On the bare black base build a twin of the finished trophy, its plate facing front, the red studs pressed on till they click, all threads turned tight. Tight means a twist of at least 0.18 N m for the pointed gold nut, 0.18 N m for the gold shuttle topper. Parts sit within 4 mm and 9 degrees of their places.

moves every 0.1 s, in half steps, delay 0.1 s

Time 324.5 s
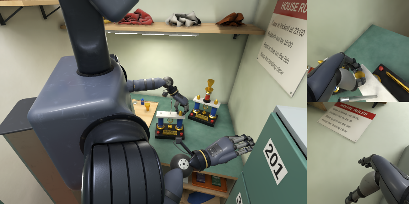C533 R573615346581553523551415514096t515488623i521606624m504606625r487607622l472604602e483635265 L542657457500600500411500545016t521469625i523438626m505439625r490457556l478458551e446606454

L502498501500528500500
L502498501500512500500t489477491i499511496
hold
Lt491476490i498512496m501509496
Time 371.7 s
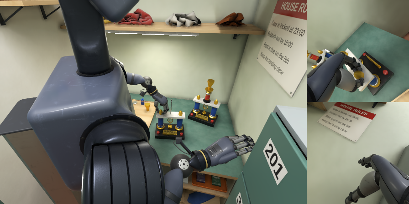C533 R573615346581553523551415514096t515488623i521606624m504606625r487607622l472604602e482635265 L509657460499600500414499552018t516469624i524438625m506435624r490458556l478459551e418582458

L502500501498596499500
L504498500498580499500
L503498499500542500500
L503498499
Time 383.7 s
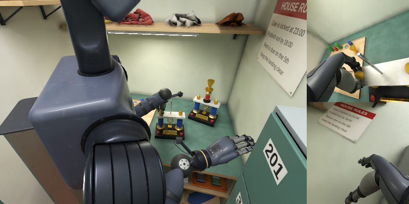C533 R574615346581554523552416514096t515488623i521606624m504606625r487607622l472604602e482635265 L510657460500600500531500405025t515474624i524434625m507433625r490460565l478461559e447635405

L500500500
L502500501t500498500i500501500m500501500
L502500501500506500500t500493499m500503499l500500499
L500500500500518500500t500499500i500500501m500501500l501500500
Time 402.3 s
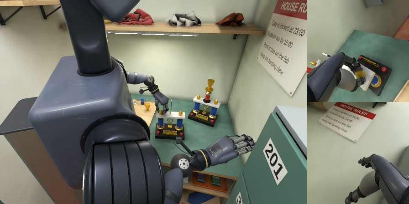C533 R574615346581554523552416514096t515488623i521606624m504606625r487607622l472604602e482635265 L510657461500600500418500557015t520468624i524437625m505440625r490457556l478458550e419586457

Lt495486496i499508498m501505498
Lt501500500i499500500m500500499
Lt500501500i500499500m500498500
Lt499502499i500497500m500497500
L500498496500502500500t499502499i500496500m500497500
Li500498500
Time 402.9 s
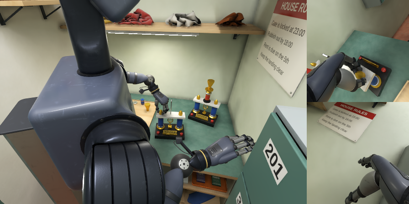C533 R574615346581553523552415514096t515488623i521606624m504606625r487607622l472604602e482635265 L510657460500600500419500558021t521472624i524434626m505437625r490457556l478458550e419586457

Lt500501500m500498500
hold
L498502499500494500500
L498502499500486500500
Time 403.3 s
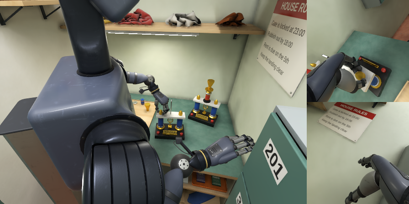C533 R574615346581553523552416514096t515488623i521606624m504606625r487607622l472604602e482635265 L510657460500600500419500558025t521474624i524433626m505435625r490457556l478458550e419586457

L498502499500480500500t499500500r500501502l500501501
L499500502500476500500t497500500m501499500r500502504l500501503
L500500500500482500500t496500500m501498500r500504505l501502506
L500500500500492500500t496500500r500501506l501501504
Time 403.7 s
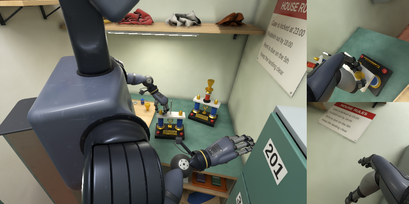C533 R573615346581553523551415514096t515488623i521606624m504606625r487607622l472604602e482635265 L509657460500600500411500545025t519473624i524433626m505434625r490458559l478459553e416586455

Lm501499501r500500504
Lr500499503l500500502
Lt499500500r500500502
Lt499506500i499495500m500495500r500500502l500500502
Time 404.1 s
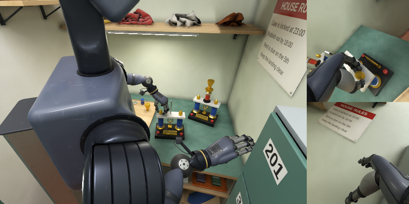C533 R574615346581553523552415514096t515488623i521606624m504606625r487607622l472604602e482635265 L510657460500600500410500544025t516473624i524433626m506433626r490459564l478460557e416587455

hold
Li500496500m500496500l501500501
hold
L500486500
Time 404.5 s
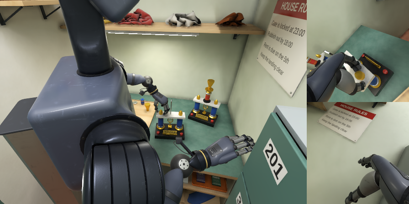C533 R574615346581553523551415514096t515488623i521606624m504606625r487607622l472604602e482635265 L510657460500600500410500544036t515479624i524428626m506428626r490459565l479460559e416587455

L500462500r500501501l500501501
L501436498
L501412498
L500400500
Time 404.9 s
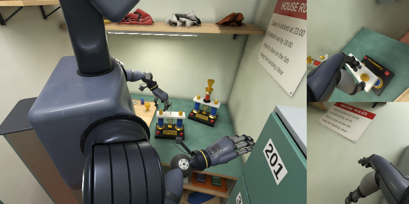C533 R574615346581553523551415514096t515488623i521606624m504606625r487607622l472604602e482635265 L510644460501600500410500544036t515479624i524428626m506428626r490460566l479461559e413583455

L500400500
L500414500e498482505
L500434500
L500458500
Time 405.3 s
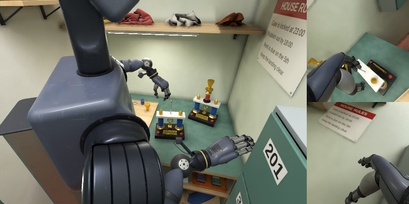C533 R574615346581553523551415514096t515488623i521606624m504606625r487607622l472604602e482635265 L510626460500600500410500544036t515479624i524428626m506428626r490460566l479461559e412580455

hold
L500496500
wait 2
Li499498500m500500499
Lt500508502i498490502m499509495
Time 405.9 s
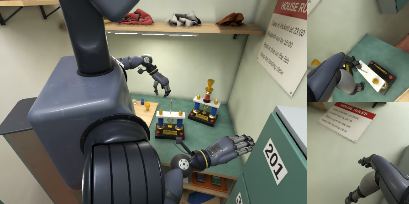C533 R574615346581553523551415514096t515488623i521606624m504606625r487607622l472604602e482635265 L509623460500600500410500544037t515479624i524427626m506428625r490460566l479461559e412580456

Lt500519502i496481502m499524477
Lt500524500i495474499m499525463
Lt501524497i497480497m498514462
Li497486496m501506474
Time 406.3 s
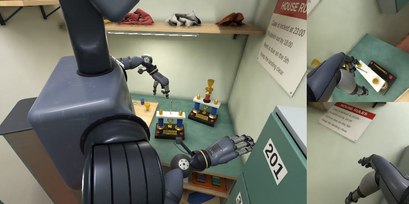C533 R574615346581553523551415514096t515488623i521606624m504606625r487607622l472604602e482635265 L510623460500600500410500544062t515505625i519400626m505455587r490460566l479461559e412580456

Li498494498
Lt500502499i497497498m501501495
Li497497499
L497488501500498500500t500492501i498509501
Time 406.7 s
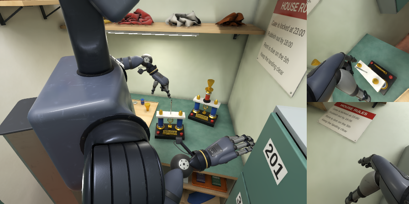C533 R574615346581553523551415514096t515488623i521606624m504606625r487607622l472604602e482635265 L510623460500600500410500544071t516512623i516395624m506456575r490460566l479461559e412580456

L489466504498492499500t500485501i499517498
L476468509497484497500t500485498i500516496
L460496515498474495500t499487491i500513486
L447520520496466494500t500487483i501511485
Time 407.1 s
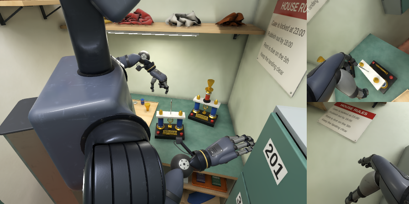C533 R574615346581554523552416514096t515488623i521606624m504606625r487607622l472604602e482635265 L505619462503600499406503533042t515494621i515416618m506456574r490460566l479461559e407584450

L444528523494462493500t501490486i500504492e455562423
L444532523494462493500t500495492i500503496e463560420
L446532524496462494500t499499500i500502499r500500499
L446532524496464494500t500494500i501507497m500500497r500500498l500499498
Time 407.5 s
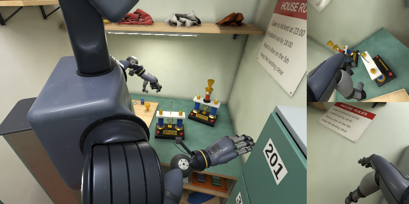C533 R573615346581553523551415514096t515488623i521606624m504606625r487607622l472604602e482635265 L493626467509600496401509504030t516484608i516423608m506456574r490460566l479461559e398596433

L445532521496464494500t500497499i500502499m500500499r500499500l501500500
L445532521496462494500t501500498i500499500m500500501r500500501
L444532523494462493500r500500501l500500501
L446532524494462493500t500502500
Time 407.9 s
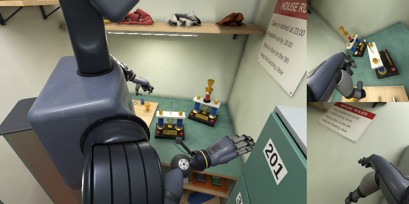C533 R573615346581553523551415514096t515488623i521606624m504606625r487607622l472604602e482635265 L481632472515599496404514476027t516482607i516424607m506456574r490460566l479461559e393601418

L446532524496462494500i500499500
L445532521496464494500
L445532521496464494500
L445532521496462494500
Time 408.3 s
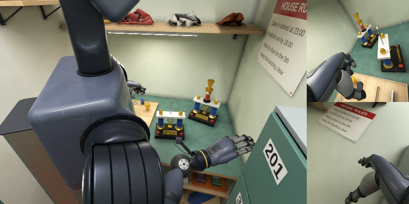C533 R574615346581553523552416514096t515488623i521606624m504606625r487607622l472604602e482635265 L469639477521598498415517450028t516483607i516423607m506456574r490460566l478461559e391605404

L446530522496462494500
L446532522494462493500
L446532524494464493500
L446532524496464494500
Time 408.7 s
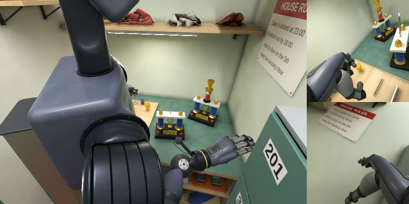C533 R574615346581553523552416514096t515488623i521606624m504606625r487607622l472604602e482635265 L457646482527596500434519427028t516483607i516423607m506456574r490460566l478461559e392608395

L446532522496462494500
L445532519496462494500e504506471
L445530521496462494500
L445530521496462494500
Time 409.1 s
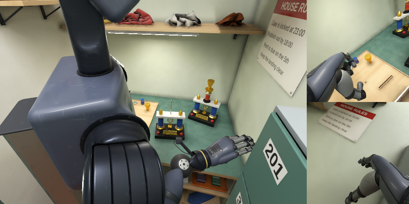C533 R574615346581553523552416514096t515488623i521606624m504606625r487607622l472604602e482635265 L445653487531595506458519411028t516483607i516423607m506456574r490460566l478461559e394611388

L445532521496462494500
L446532522496464494500
L446532522494464493500
L446532522494462493500
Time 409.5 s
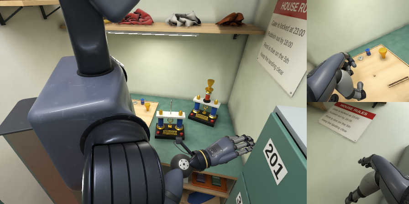C533 R574615346581553523552416514096t515488623i521606624m504606625r487607622l472604602e482635265 L433660492534593511485517403028t516483607i516423607m506456574r490460566l478461559e399615385

L446532522496462494500
L446532522496462494500
L447532520496462494500
L447532520496462494500
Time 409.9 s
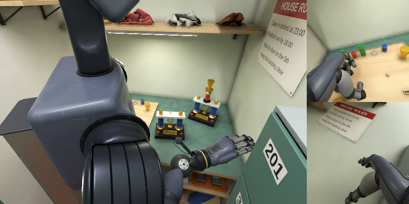C533 R573615346581553523551415514096t515488623i521606624m504606625r487607622l472604602e482635265 L422667497535592518514513402028t516483607i516423607m506456574r490460566l478461559e405620385

L446532522496462494500
L446532522496462494500
L446530522496462494500
L446530522494462493500
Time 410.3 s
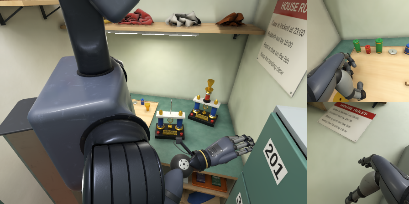C533 R573615346581553523552415514096t515488623i521606624m504606625r487607622l472604602e482635265 L410674502534591525542509410028t516483607i516423607m506456574r490460566l478461559e412625389

L446530522494462495500
L446532522495464496500
L448530523496464494500
L457526518495468496500
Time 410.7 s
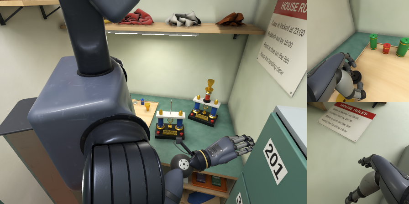C533 R574615346581553523552416514096t515488623i521606624m504606625r487607622l472604602e482635265 L398681507532590530565502424028t516483607i516423607m506456574r490460566l478461559e419629396

L467518514496476498500
L479512508498486499500
L489504504500492500500
L496502500
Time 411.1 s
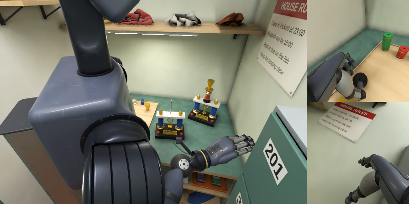C533 R574615346581553523551415514096t515488623i521606624m504606625r487607622l472604602e482635265 L393684509529590532574500433028t516483607i516423607m506456574r490460566l478461559e422630401

hold
hold
hold
L500518500
L500538500
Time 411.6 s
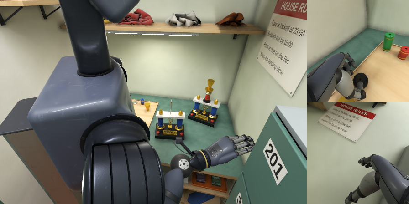C533 R574615346581553523551415514096t515488623i521606624m504606625r487607622l472604602e482635265 L393685509529590533574500433028t516483607i516423607m506456574r490460566l478461559e422630401

L502542501
L502536501
L500528500
L498522499
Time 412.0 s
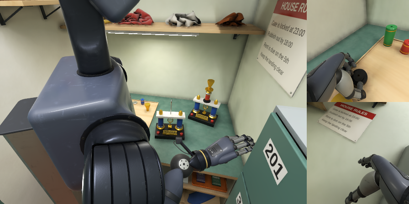C533 R574615346581553523552416514096t515488623i521606624m504606625r487607622l472604602e482635265 L393693509529590533574500433028t516483607i516423607m506456574r490460566l478461559e423630404

hold
L500502500
L500500500
hold
Lt501495499i501504500
Lt501494499i501505500
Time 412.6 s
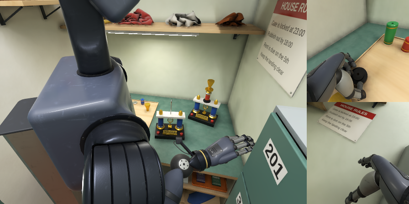C533 R574615346581553523551415514096t515488623i521606624m504606625r487607622l472604602e482635265 L393695509529590533574500433028t516483607i516423607m506456574r490460566l478461559e423629404

Li500505500
Lt500498500i500505500
Li500505500
Lt500499500i501505500
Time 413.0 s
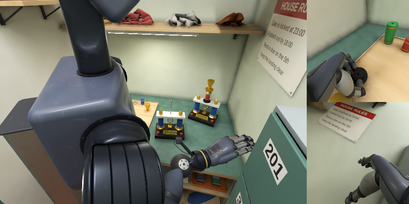C533 R574615346581553523551415514096t515488623i521606624m504606625r487607622l472604602e482635265 L393695509529590533574500433019t517477606i517430608m506456574r490460566l478461559e423629404

Lt501497500i501505500
Li500502500
Lt500498499i500502499m500500499r500500499
Lt499496498i500504498m500500497r500500497l501500498
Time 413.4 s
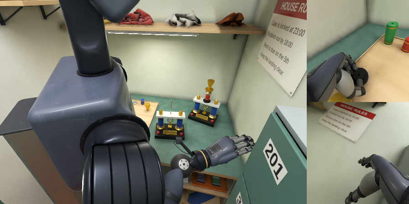C533 R574615346581553523551415514096t515488623i521606624m504606625r487607622l472604602e482635265 L393695509529590533574501433016t517476607i517433608m506456574r490460566l478461559e423629404

L500500500t499494498i501507497
L500492500t499496498i501506497m500500497r500500497l501500497
L500484500t500498499i501504498m500500497r500500497
L500470500t499499499i500503499m500500497r500500497l500500498
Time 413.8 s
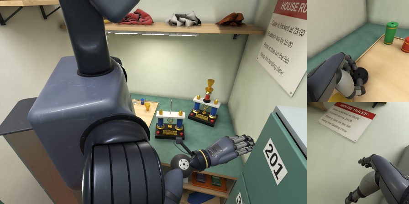C533 R574615346581553523551415514096t515488623i521606624m504606625r487607622l472604602e482635265 L393694509529590533574500433015t517475607i517433608m506456571r490460563l479461557e423630404

L501460498m500500497r500500497l500500498
L500460500m500500497r500499498l500499498
L500466500
L500478500
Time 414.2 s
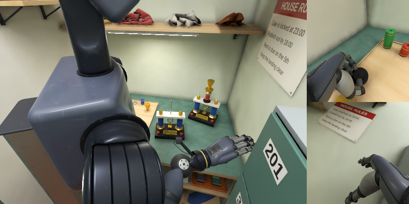C533 R574615346581553523551415514096t515488623i521606624m504606625r487607622l472604602e482635265 L393686509529590533575501433016t517475607i517433608m506456567r490460560l479460554e422630401

L500488500r499499499
hold
hold
hold
